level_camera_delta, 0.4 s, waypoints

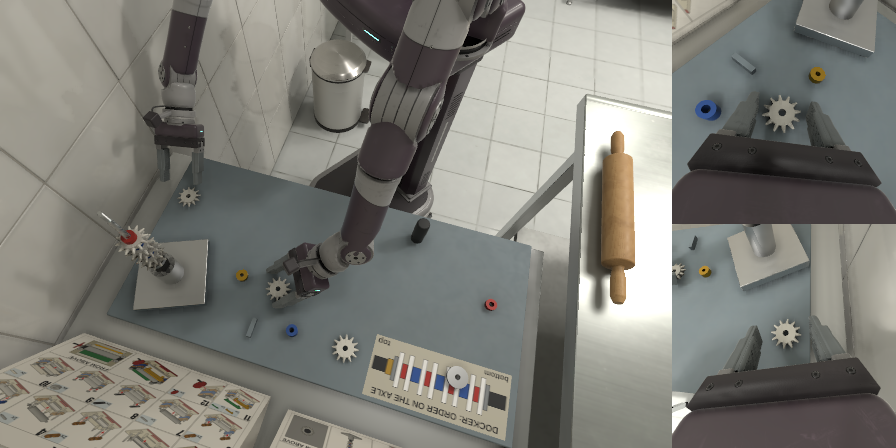R -354 772 481, -8 67 -74, -99 0 11, 67. L -121 813 233, -73 67 -18, -24 0 97, 67. Base. Camera 849, 1 91 42, 100 -1 0

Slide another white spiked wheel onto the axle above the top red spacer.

R500500500 L500500500500500500464 B500501500
